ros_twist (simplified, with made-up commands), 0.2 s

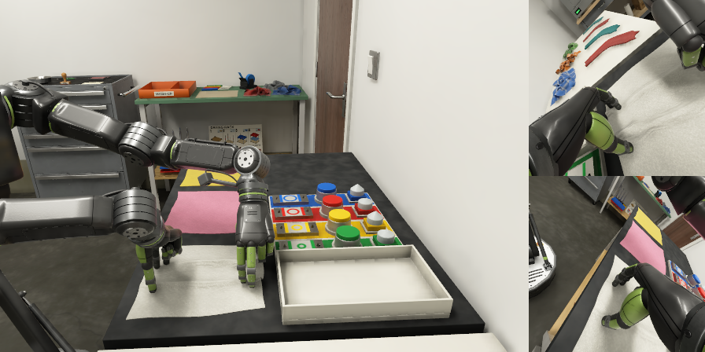R 504 130 15, 0 1 -100, -49 87 1, 65, tips 15 3 125, 24 76 125, 6 90 125, -9 40 60, -21 39 55. L 666 225 15, 1 -1 -100, -49 87 -2, 72, tips 15 2 125, 23 -78 125, 6 -93 125, -10 -41 58, -21 -40 53. Base. Camera 1007 -332 494, -43 81 -38, 89 46 -2

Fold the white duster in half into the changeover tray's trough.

right_twist: {linear: {x: 0.000, y: 0.000, z: 0.000}, angular: {x: 0.00, y: 0.00, z: 0.00}}
right_gripper: {position: 0.046}
right_thumb: {thumb_x: 0.000, thumb_y: 0.012, thumb_z: -0.001}
right_index: {index_x: 0.000, index_y: -0.016, index_z: 0.002}
right_middle: {middle_x: 0.000, middle_y: -0.013, middle_z: 0.000}
right_ring: {ring_x: -0.005, ring_y: 0.004, ring_z: -0.010}
right_little: {little_x: -0.003, little_y: 0.005, little_z: -0.011}
left_twist: {linear: {x: 0.000, y: 0.000, z: 0.000}, angular: {x: 0.00, y: 0.00, z: 0.00}}
left_gripper: {position: 0.055}
left_thumb: {thumb_x: -0.004, thumb_y: -0.009, thumb_z: 0.000}
left_index: {index_x: 0.000, index_y: 0.000, index_z: 0.000}
left_middle: {middle_x: 0.000, middle_y: 0.005, middle_z: 0.000}
left_ring: {ring_x: 0.001, ring_y: -0.006, ring_z: -0.005}
left_little: {little_x: 0.000, little_y: 0.000, little_z: 0.000}
cmd_vel: {linear: {x: 0.000, y: 0.000}, angular: {z: 0.00}}
